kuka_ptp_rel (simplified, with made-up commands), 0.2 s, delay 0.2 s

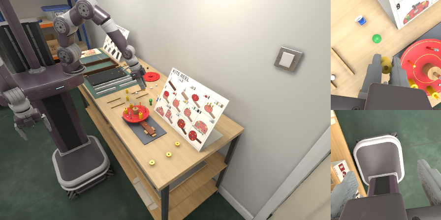R joints -17 16 34 117 0 14 18, 334 -104 100, 0 0 -100, 0 -100 0, 94. L joints 47 13 36 98 3 14 -6, 351 497 158, 22 22 -95, 69 -72 0, 16. Torso joints 725. Base. Camera 1203 44 755, -62 46 -64, 59 81 0

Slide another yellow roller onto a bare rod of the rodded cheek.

R: PTP_REL {A1 -0.07, A2 -0.08, A3 0.01, A4 0.09, A5 -0.08, A6 -0.03, A7 0.15}
L: PTP_REL {A1 -4.73, A2 3.35, A3 -0.83, A4 -3.52, A5 -1.65, A6 0.65, A7 2.65}
L: GRIP(0.0)
